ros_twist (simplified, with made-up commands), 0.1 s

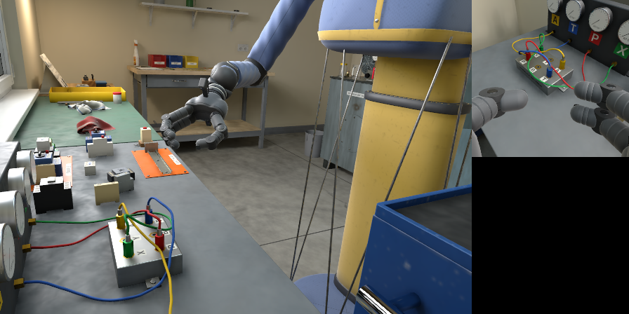R 644 -58 167, 67 55 -50, 63 -78 -1, 50, tips 0 -37 160, 15 36 162, -15 35 162. Camera 933 647 391, -49 -81 -31, -86 51 5

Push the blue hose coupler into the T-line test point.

finished: true
